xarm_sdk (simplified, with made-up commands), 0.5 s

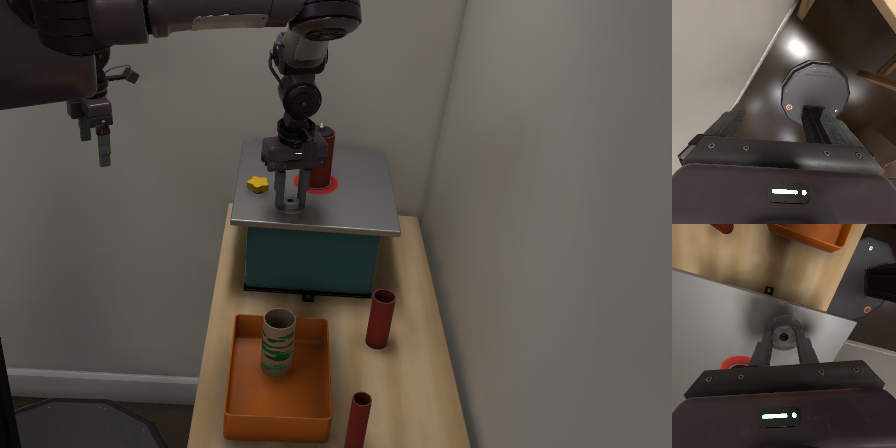R 469 -118 220, 0 0 -100, -98 19 0, 32. L 221 254 192, 0 0 -100, 0 -100 0, 110. Base. Camera -174 -1101 939, 51 66 -55, 83 -55 11
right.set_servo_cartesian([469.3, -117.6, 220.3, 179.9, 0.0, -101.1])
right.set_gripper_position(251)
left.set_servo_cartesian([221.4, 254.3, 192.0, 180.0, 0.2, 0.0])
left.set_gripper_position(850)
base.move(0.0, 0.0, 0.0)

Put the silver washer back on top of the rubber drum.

right.set_servo_cartesian([486.9, -106.0, 311.4, 179.8, -0.1, -101.1])
right.set_gripper_position(189)
left.set_servo_cartesian([221.0, 254.3, 192.1, 180.0, 0.1, 0.0])
